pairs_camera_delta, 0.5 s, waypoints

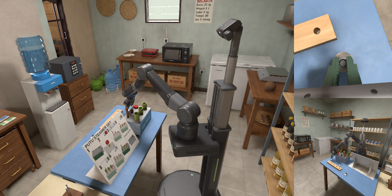R -197 101 1832, -29 71 64, 58 -40 71, 12. Base. Camera 998, -4 -88 -47

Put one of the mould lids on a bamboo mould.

position x=+40 y=-82 z=-114 rotation rx=-0.4 ry=-3.6 rz=-1.9 grip=-12
